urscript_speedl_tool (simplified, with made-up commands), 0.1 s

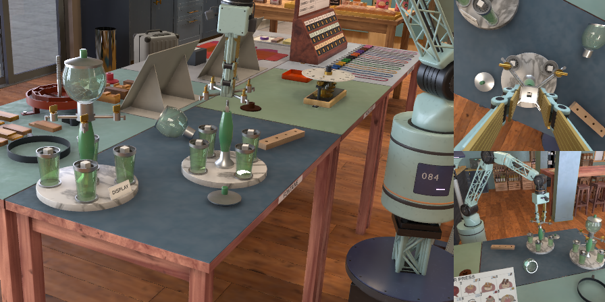R 27 467 1751, -5 100 1, 16 -1 99, 42. Camera 738, 2 36 93, 100 -5 0

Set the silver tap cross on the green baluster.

speedl(in_tool([-0.006, 0.005, 0.022, 0.05, 0.03, 0.00]), a=5)
rq_move(201)
